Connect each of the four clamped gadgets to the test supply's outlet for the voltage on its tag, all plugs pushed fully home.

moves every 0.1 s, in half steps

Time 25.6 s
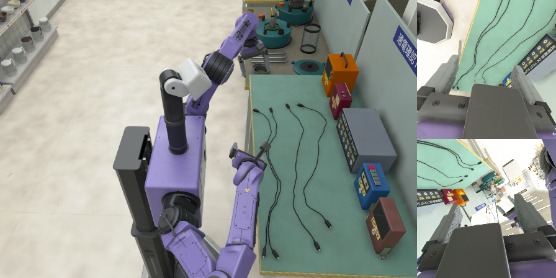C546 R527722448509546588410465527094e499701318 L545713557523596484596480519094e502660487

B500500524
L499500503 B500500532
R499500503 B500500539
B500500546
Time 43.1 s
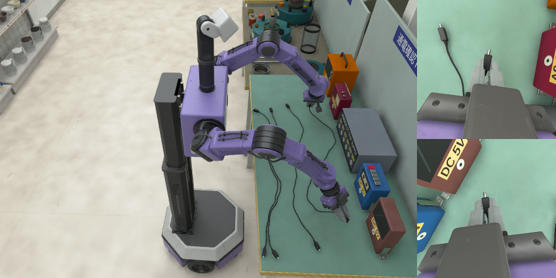C546 R623788418549578461425515436012e539685425 L625786586509589545598500482012e557683564

R533488497498460486500 L517496438500564500500
R528494499500458489500 L515500439498564501500
R525500498499458492500 L515500437498566501500
R522502500500458496500 L515502437500566500500
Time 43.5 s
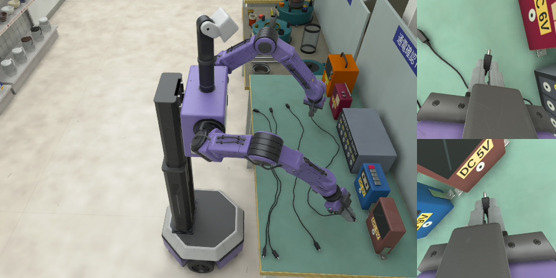C546 R628787418562575475444519419012e536687419 L628786575525589538583500444012e555679564

R518504501501458497500 L515502437500566500500
R514506503500456500500 L515502437500564500500
R512508503498458501500 L514500435498564501500e500490520
R511508506498458505500 L512500436500564500500e502492525
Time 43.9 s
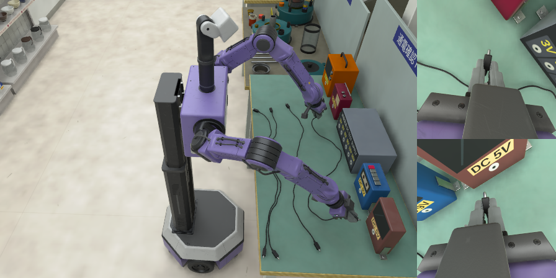C546 R631788418566575492468519407012e534689416 L631786563538589525554500416012e553678565

R510508509496460510500 L512502436500566500500
R509504511492464517500 L514504435500566500500
R509498511487470521500 L518506436498566501500
R507494512486476523500 L527512432498562501500
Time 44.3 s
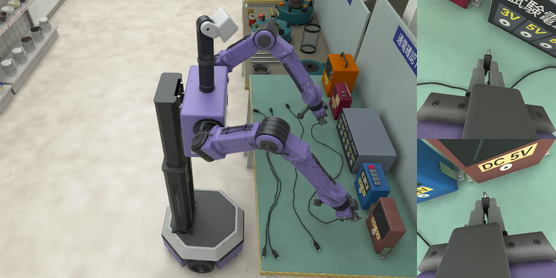C546 R633789420559581501487511402012e543684432 L634787551544589508516501401012e555678571

R505492513486484523500 L538518432497558499500
R500494511487488521500 L544524444499540498500
R501494506488494518500 L546524461
R498496505491496515500 L536520478500506500500
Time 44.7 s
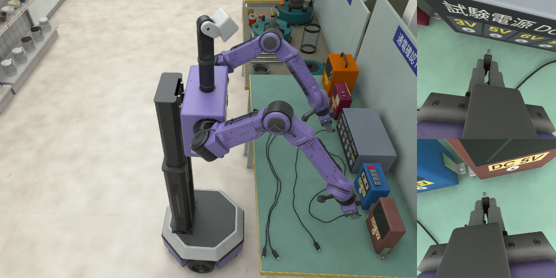C546 R633788422548588499493502400012e550684450 L642791542545589498494500400012e562685576

R500496504 L522512491
R499496503 L510506498
R498498501498500501500
hold
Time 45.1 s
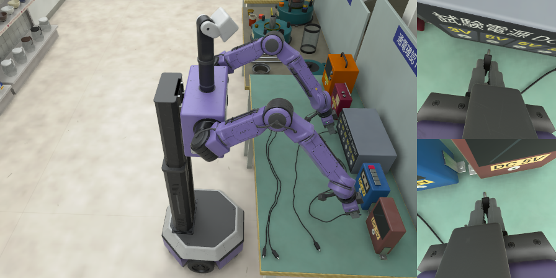C546 R633787422546589497494500400012e551685455 L644792541545589497493500400012e564689576

R500500500
hold
hold
R500500496
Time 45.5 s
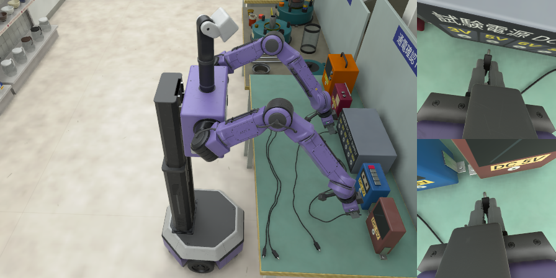C546 R633787422546589497494500400012e551685455 L644793542545589497494500400012e564689576

R501502491
R500508478
R501512467 L501500497
R501516452 L500500496
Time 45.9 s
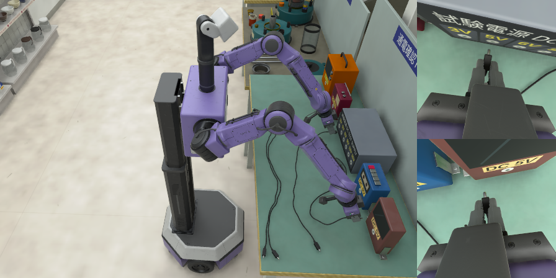C546 R633789418546589497494500400012e552686453 L644793541545589497494500400012e564689576

R503518445501500502500
R505518446 L498498496
R508516453
R512510467 L499500498
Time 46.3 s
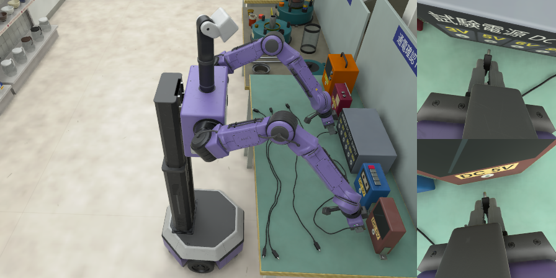C546 R634792409545589497494500400012e553691446 L644792541545589497494500400012e564689575

R517506480 L500500500
R519502490 L504500500
R522500495 L511500500
R522500500 L515500500
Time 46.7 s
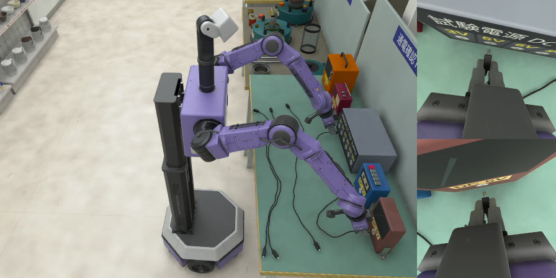C546 R638793407545589497494500400012e555695445 L645793541545589497494500400012e565689575

R522498500 L519500498
R522500500 L519498498
R522498500 L521500498
R523500499 L521500498
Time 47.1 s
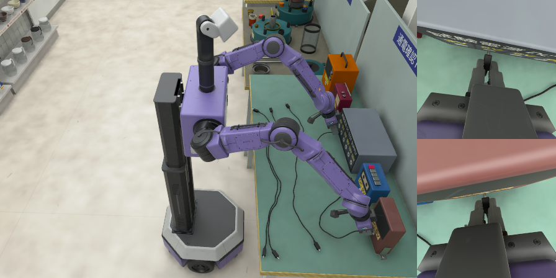C546 R641792407545589497494500400012e557698445 L648792540545589497494500400012e566692576

R527500497 L527500497
R529500496 L530500498
R529500496 L530502498
R525500498 L525502498
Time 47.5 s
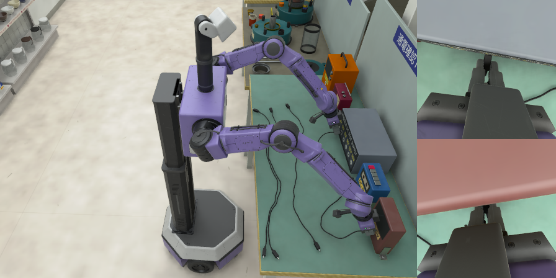C546 R643792407544590498494500400012e558701445 L649792540544590498494500400012e568695577

hold
hold
hold
R527502497 L527502497
R531502496 L532502497
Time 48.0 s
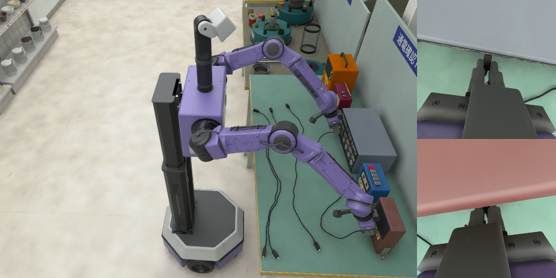C546 R643792407543590498494500400012e558702445 L649792540543590498494500400012e568695577

hold
L532502497
R523502497499500494500 L521502498
R513502499e497486503 L511502500
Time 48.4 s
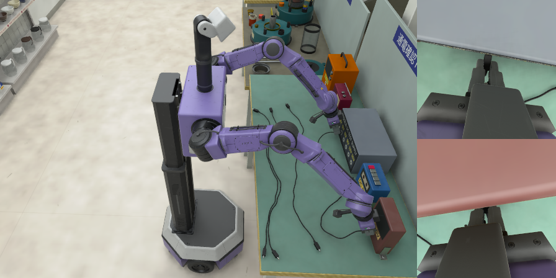C546 R643792407543590498494501400012e558702445 L649792540543590498494500400012e568696577

R504502498 L504502498
R500500500 L498502501
R498500501 L496502502
hold
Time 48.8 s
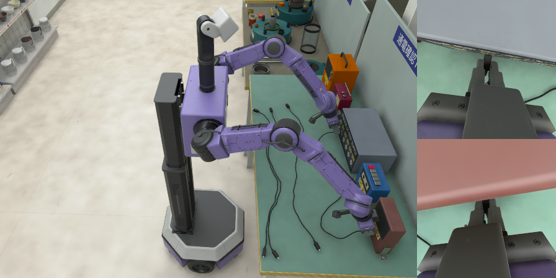C546 R643793407545589498494500400012e557699446 L649792540545589497493500400012e567693576

R498500501 L497500499
hold
R497500499
R497500499500500500520 L497500499500500500520
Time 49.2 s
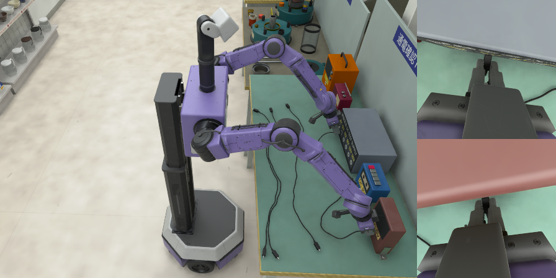C546 R643793407546589498494500400012e557699446 L649792540545589497494500400013e566692576

R499500498
L500500500
hold
R501498502 L501498502
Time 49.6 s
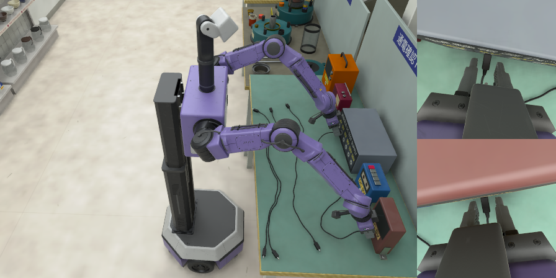C546 R642793406546589498494500400032e557699445 L649793540545589497494500400032e566693576

R495492504 L490490502
R484484504 L476478504
R468470503 L455462511500496500500
R452460501500502500500 L438448518500488500500e454432504
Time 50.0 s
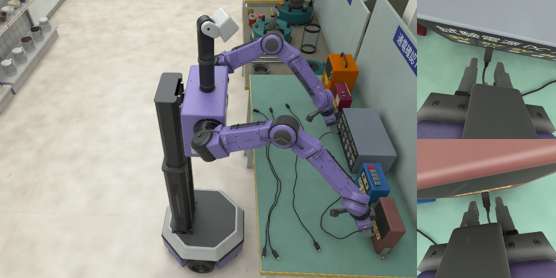C546 R639789407546589497494500400032e556695446 L644788541545589498495500400032e564688576

R432454499501510502500 L424450530498472501500e443424488
R414454497501518502500 L418460542499456503500
R402466494502528504500 L420478552499444503500
R394480491502536504500 L425492558499436503500
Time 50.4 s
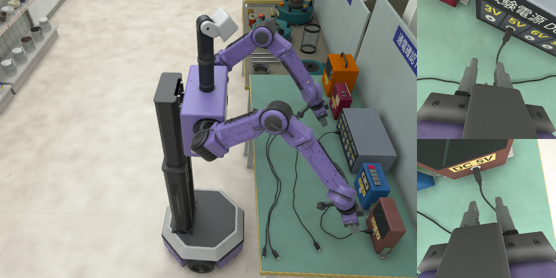C546 R624782406544589493482501402032e548682448 L630782548544589509521499402032e553675571

R390496486502542504500e464450533 L428504561499434503500
R389506484502544504500e468460531 L429508563497434503500
R389512484502544504500 L430512565497436503500e467486473
R389512484502544504500 L430510565499436503500e476486490
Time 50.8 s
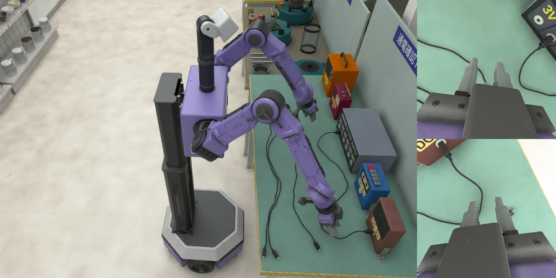C546 R605783403540590482457501410032e541674453 L617783559536590523558498418032e545671563

R387512485502544504500 L429512563499436503500e486488504
R387512485502544504500 L427512559499436503500e488488507
R387514485502544504500 L427512559499438503500e490490507
R390514486502544504500 L427510559499438503500e493490514
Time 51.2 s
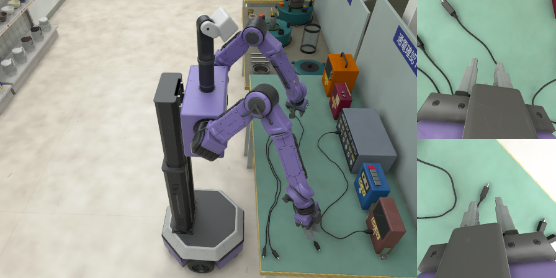C546 R585785400532591474434501425032e536669454 L604785570524591534585498447032e542669563

R388514487502544504500 L427512559499436503500e495492513
R388512487502544504500 L427512559497436503500
R391512488502542504500 L427512559497436503500
R394512486502538504500 L428510557499440503500
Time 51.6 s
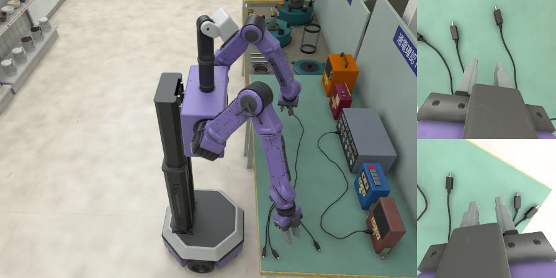C546 R565787397523592467417501445032e530665452 L591787580508592539599499484032e541667566

R406512488502528504500 L428510555499448503500
R420510491501520502500 L432510551499458503500
R441508495 L444508543499472503500
R459504496501506502500 L459506532501486502500e496494510
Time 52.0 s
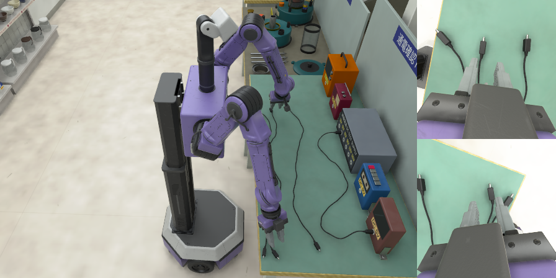C546 R552789395518592465411501455032e520662442 L579789588497592539600500508032e539666567

R478502499 L477504518500494500500
hold
hold
hold
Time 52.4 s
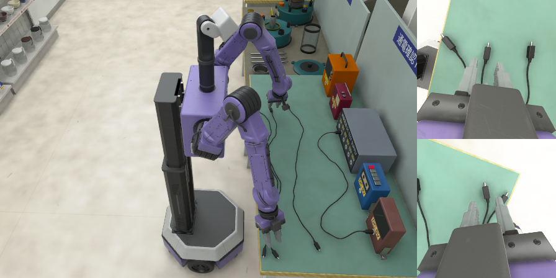C546 R550789395517592465410500455032e519662441 L577789590496592539600500509032e539665568

hold
hold
hold
R502506499500498500492 L502504504
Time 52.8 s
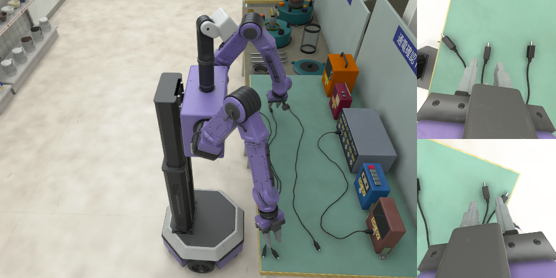C546 R550789395517592465411500455029e519662441 L577789590496592539600500509032e539665568

R503512497 L501512506
R505524491 L498522512
R505532487 L497530514
R507540486499500498500 L499538518
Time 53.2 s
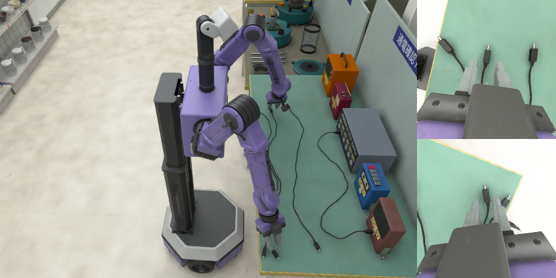C546 R551793393517592466411500455024e518664434 L577793592496592539600500509032e541667567

R507542486 L500542520
R507538486 L499538518
R506530489 L497530514
R503520492 L499520509
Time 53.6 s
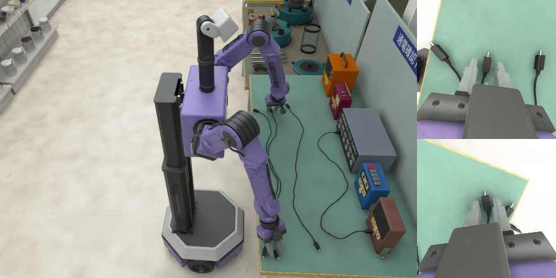C546 R552800391518592465411500455024e516670423 L577800595496592539600500509032e547672565

R503512497 L499514507
hold
hold
L500500500
R499500498500500500476 L500500500502498499468
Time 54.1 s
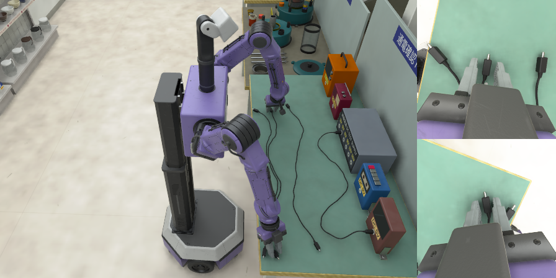C546 R552801391518592465411500455024e517671421 L577801596496592539600500509032e548673565

hold
L500500500500500500500
R500500500
hold
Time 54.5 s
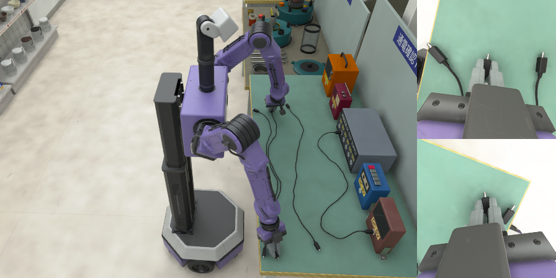C546 R552801390518592465411500455012e516671421 L577801595496592539600500510012e548673564

hold
R506492504 L504488494
R512480508 L512474486
R522464517500496500500 L522454471500508500500e471472514
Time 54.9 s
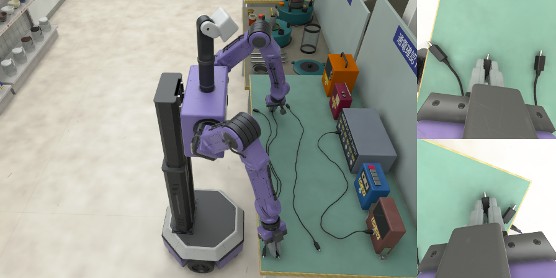C546 R553800391518592465411500455012e517670423 L578799594497592539600500510012e547672565

R535450526500492500500 L536440456500518500500e464466518
R554440540500484500500 L547438443500534500500e462470512
R573440554500476500500 L558446432501548502500e470478506
R589454566500468500500e577502676 L563464423501558502500e484492498
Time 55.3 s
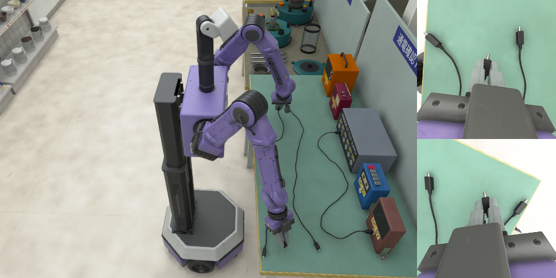C546 R561790397521592467415500447012e526664444 L585789585503592539600500492012e541666567

R599470573500462500500e558516641 L566478415500560500500e498500496
R600486577500460500500e536520595 L565492414500560500500
R600496577500458500500e524518562 L564498410500560500500
R600500577502458499500e521518543 L564500410500562500500
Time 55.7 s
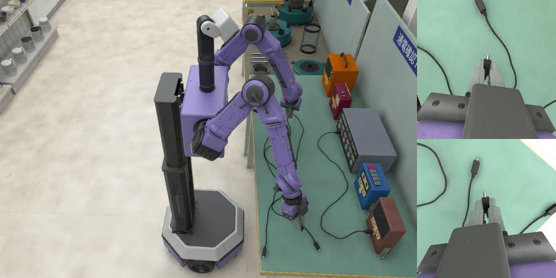C546 R579786411528592472430499429012e535668466 L597786570517592536590501456012e542668566

R601502579502458499500e520520537 L564502410497562499500
R601500579500458500500e517518525 L565502412497562499500
R600500581500458500500e517516514 L564502410497562499500
R599500580500460500500e516514502 L563502408500562500500
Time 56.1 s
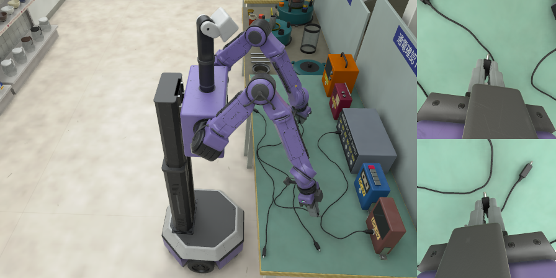C546 R596787425533592480450499413012e538671472 L609787555529592526566501425012e546671566

R599502580502460499500 L563502408500560500500
R600502577502460499500e523522497 L563502408500560500500
R601502579502458499500e527526497 L563502408497562499500
R601502579499460498500e530530494 L562504411497562499500
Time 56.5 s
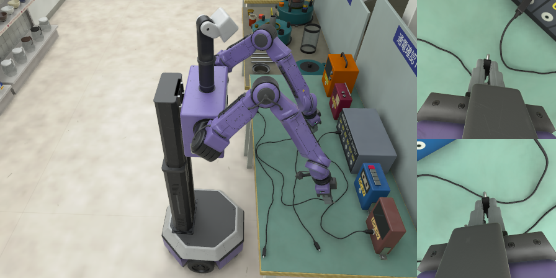C546 R614787440537592490473500404012e542676473 L621787538536592514534501406012e554677568

R601506574499462498500 L565506412498560501500
R603514563501472497500 L575512411500554500500
R599522545502480499500e547560493 L586520416500546500500
R581524526e542556491 L580526438499530498500
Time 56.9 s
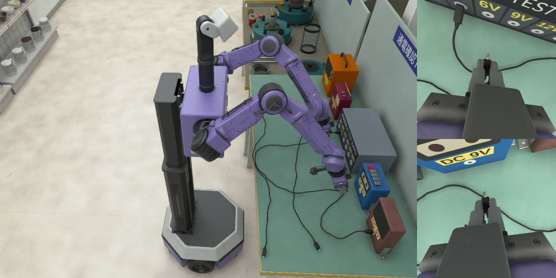C546 R631789452538592497492500400012e550684473 L634789522538592501500501400012e564690569

R557522511 L567528463
R534514503 L542520482
R517508499 L524512494
R506502499 L508506499
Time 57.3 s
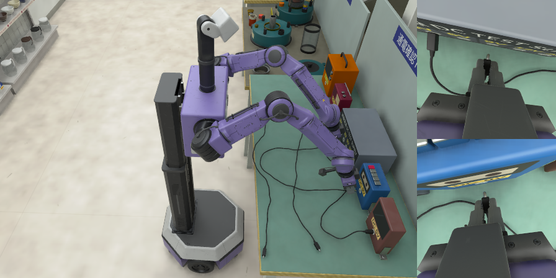C546 R640793454539592498494500400012e554691472 L644793517539592498494500400012e568700568

L503504501500500500500
hold
L500500500
hold
hold
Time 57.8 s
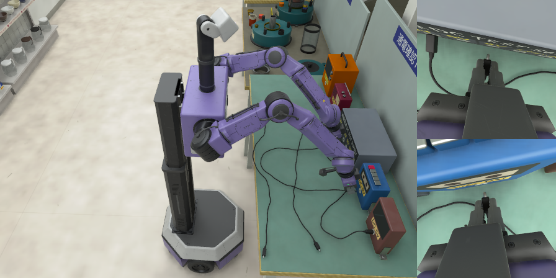C546 R640793454539592498494500400012e554691472 L644793517539592498494500400012e569701567

hold
R502498504 L501500497
R504498505 L503500492
R509498505 L506500493
R510500502 L509500496
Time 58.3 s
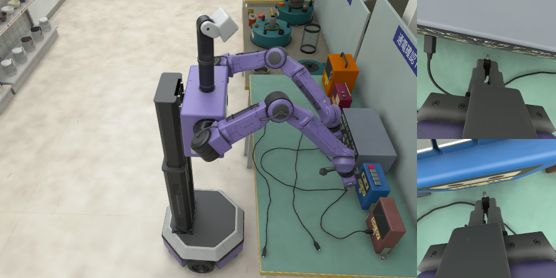C546 R640793454539592498494500400012e554691473 L644793516539592498494500400012e569701567

R515500500e505508491 L514498498
R517500499e505508487 L517498499
R519500498e508512488 L519500498
R521500498 L521500498
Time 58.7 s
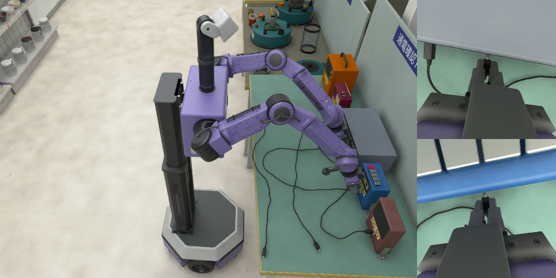C546 R643793454539592498494500400012e556693471 L647793516539592498494500400012e569704566

R523498497499500498500 L523500497
R527500497 L525500498
R528502499 L528500499
R528500499 L530502498
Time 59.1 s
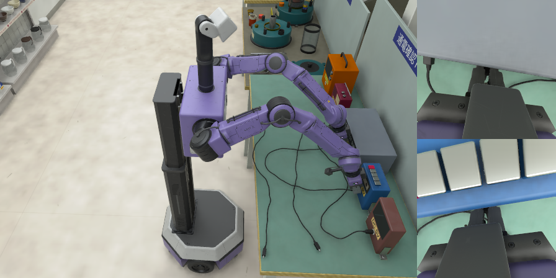C546 R646792454538592497494500400012e557696471 L649793516538593498494501400012e570708566

hold
hold
L523502499498500496500
hold
hold
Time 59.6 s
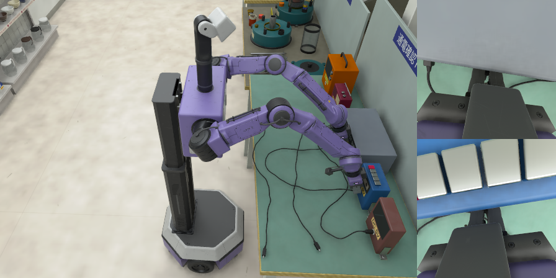C546 R646792454537593497494500400012e557697470 L650793516537593498493501400012e571709565

R530502498 L527502497
R532502499 L532502497
R534502499
R532502499
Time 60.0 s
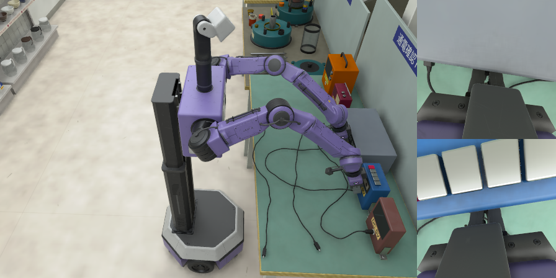C546 R646792454537593497494500400012e558698470 L650793516537593498493501400012e571710565

R523502499 L523502497
R513502501 L513502499
R504502500 L504502500
R499502503 L498502501
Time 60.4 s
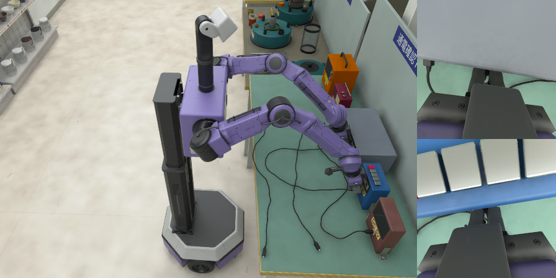C546 R646793454539592497494500400012e557696471 L650793516538592498494500400012e570708566

R499502503
R499500503 L498500501
hold
hold
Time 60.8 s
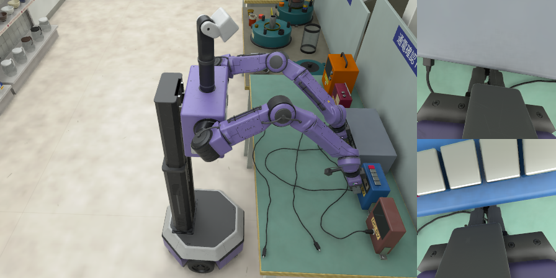C546 R646793454539592497494500400012e556694471 L650793516539592498494500400012e570706566

hold
hold
Re501498491
Re500494474
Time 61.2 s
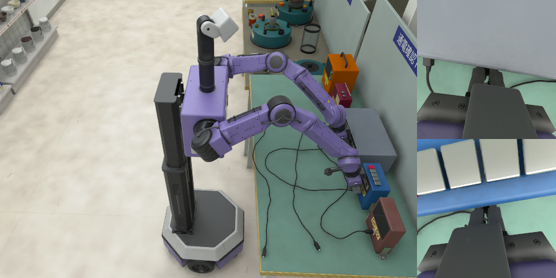C546 R646793454539592497494500400012e556694470 L650793516539592498494500400012e570706566

Re501492456
Re499492446
Re498494444
Re498496444 L496500502
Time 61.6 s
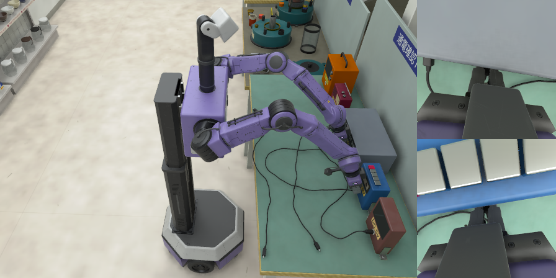C546 R646793454540592497494499400012e556693463 L650793516539592498494500400012e570706566

Re498500444
Re498504444
Re496506445
Re497510442
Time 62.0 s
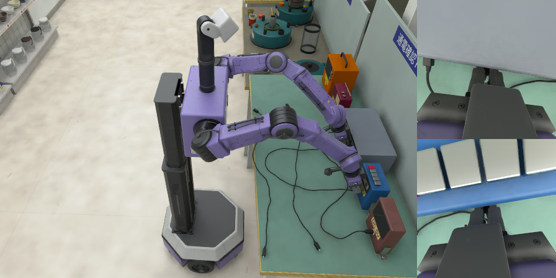C546 R646793454540592497494499400012e556693454 L650793516539592498494500400012e570706566

Re496514441
R496502502e496518439
R496502502501500502520e495522441 L496500502500500500520
R498500501e496520456 L498500501
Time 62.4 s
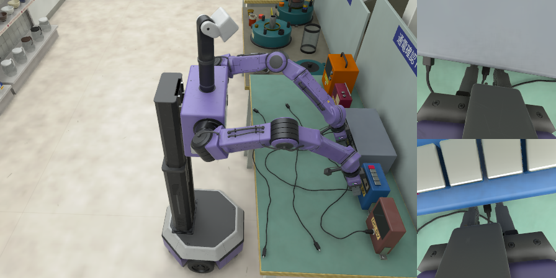C546 R645793454539592497494500400032e555695444 L649793516539592498494500400032e570705566

R502498499
L502500499
hold
R494494502 L492492501
